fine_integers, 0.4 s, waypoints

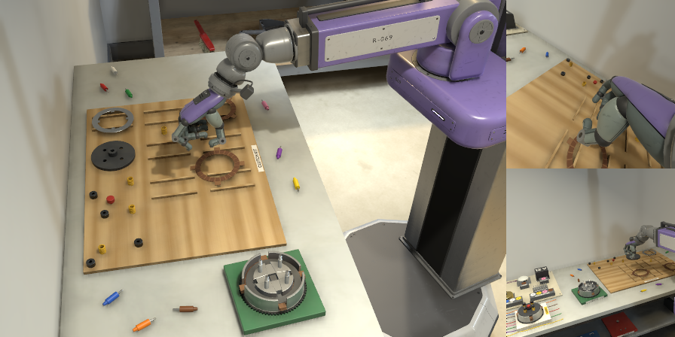R 654 -54 986, 5 22 -97, 98 -21 0, 17, tips 16 22 105, 17 73 105, 6 36 87, -9 32 77, -18 32 67. Base. Camera 997 916 1847, -32 -67 -67, -90 43 0
65356,-5445,98580,-23239,-18752,-2636,1742,1648,2226,10463,1679,7330,10531,592,3608,8671,-898,3152,7688,-1787,3207,6732,0,0,0

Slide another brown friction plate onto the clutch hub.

64645,-12515,92090,-25553,-16034,-2811,1786,1636,2199,10418,1717,7283,10507,582,3615,8688,-898,3152,7788,-1797,3262,6936,0,-14,-1
